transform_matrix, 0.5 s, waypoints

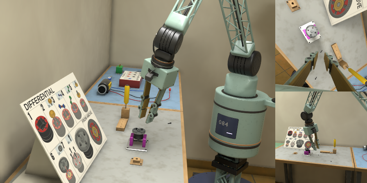R 755 -78 92, -6 -26 -96, -1 -96 26, 30. Base. Camera 1839 758 584, -74 -61 -28, -65 76 7
matrix: 0.998 -0.012 -0.056 0.755 -0.026 -0.964 -0.263 -0.078 -0.051 0.264 -0.963 0.092; gripper: 0.030
base: 0.000 0.000 0.000

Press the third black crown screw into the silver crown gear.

matrix: 0.864 -0.503 -0.005 0.734 -0.503 -0.864 -0.013 -0.093 0.002 0.014 -1.000 0.071
